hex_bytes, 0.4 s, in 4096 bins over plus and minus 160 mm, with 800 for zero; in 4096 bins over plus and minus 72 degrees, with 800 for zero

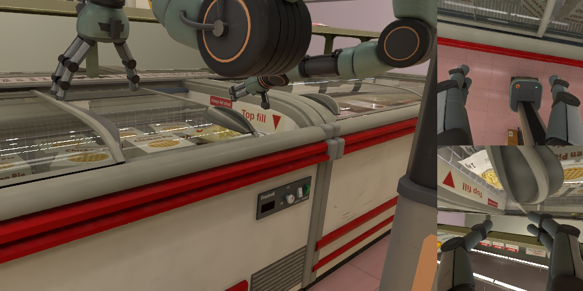R 94 169 1155, -33 43 84, -90 12 -42, 57, tips 0 -38 145, 12 36 146, -12 36 146. L -217 92 643, -20 96 19, 70 0 72, 126, tips 0 75 145, 12 -74 147, -12 -74 147. Camera 1131, 1 29 96, 100 -4 0

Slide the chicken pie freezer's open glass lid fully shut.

79AACC9868A0A3F74D8B18008008008008008008008008006F77F6779800853800000800800800800800800800800800
